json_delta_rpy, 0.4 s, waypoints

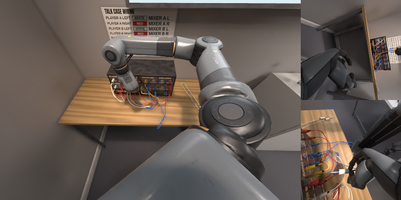R 503 -196 1040, 47 -14 -87, -88 -2 -47, 0, tips 16 35 108, 24 50 109, 6 44 69, -13 41 62. L 84 144 738, 21 -96 20, -87 -9 49, 12, tips 17 -26 108, 26 -66 109, 6 -44 75, -13 -40 67. Base. Head -35 52. Camera 111 -43 1445, 50 -36 -79, -58 -82 0

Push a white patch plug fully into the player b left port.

{"right": {"position": {"x": 48.2, "y": 36.6, "z": -45.6}, "rotation": {"roll": 7.9, "pitch": -12.0, "yaw": 15.1}, "thumb": {"thumb_x": 1.9, "thumb_y": 4.6, "thumb_z": -1.8}, "index": {"index_x": -1.0, "index_y": -4.3, "index_z": -2.6}, "middle": {"middle_x": 0.0, "middle_y": 0.0, "middle_z": 0.1}, "ring": {"ring_x": -0.1, "ring_y": -0.2, "ring_z": -0.6}}, "left": {"position": {"x": -0.3, "y": -0.1, "z": -0.1}, "thumb": {"thumb_x": -0.1, "thumb_y": 0.2, "thumb_z": -0.4}, "index": {"index_x": 0.5, "index_y": -0.8, "index_z": 0.0}, "middle": {"middle_x": 0.0, "middle_y": 0.0, "middle_z": 0.1}, "ring": {"ring_x": 0.0, "ring_y": 0.0, "ring_z": -0.1}}, "base": {"forward": -0.1, "left": 0.0, "turn_left": 0.0}}
